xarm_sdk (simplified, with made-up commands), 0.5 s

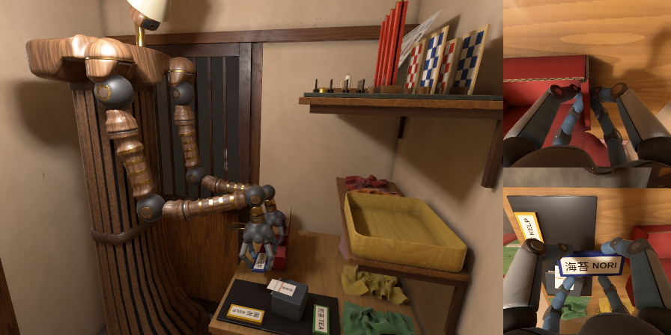R 609 -122 960, 10 0 -100, 69 72 7, 76, tips 0 -48 178, 50 -1 178, -1 48 178, -50 1 178. L 628 236 854, 24 1 -97, -69 70 -17, 12, tips 0 17 177, 15 -2 177, 1 -14 178, -16 2 177. Base. Camera 814 -1073 1624, -25 93 -26, 97 26 2
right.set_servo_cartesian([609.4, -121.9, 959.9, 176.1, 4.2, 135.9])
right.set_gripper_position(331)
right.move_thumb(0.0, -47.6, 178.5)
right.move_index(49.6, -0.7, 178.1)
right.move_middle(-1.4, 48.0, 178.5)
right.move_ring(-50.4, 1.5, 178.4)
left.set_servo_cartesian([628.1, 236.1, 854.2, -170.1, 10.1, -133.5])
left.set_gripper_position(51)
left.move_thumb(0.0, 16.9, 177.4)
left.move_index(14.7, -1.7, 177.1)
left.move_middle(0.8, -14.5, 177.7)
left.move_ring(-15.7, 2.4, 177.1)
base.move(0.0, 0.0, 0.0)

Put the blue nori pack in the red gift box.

right.set_servo_cartesian([610.3, 1.2, 944.3, 171.9, 8.2, 134.1])
right.set_gripper_position(267)
right.move_thumb(0.0, -40.6, 176.4)
right.move_index(41.6, 5.3, 176.1)
right.move_middle(2.6, 36.0, 174.5)
right.move_ring(-39.4, -3.6, 175.4)
left.set_servo_cartesian([628.0, 236.4, 854.3, -170.0, 10.1, -133.5])
left.set_gripper_position(0)
left.move_thumb(1.0, 9.7, 173.4)
left.move_index(7.3, 6.4, 173.1)
left.move_middle(-6.2, -4.5, 171.8)
left.move_ring(-7.6, -6.5, 172.3)
base.move(0.0, 0.1, 0.0)
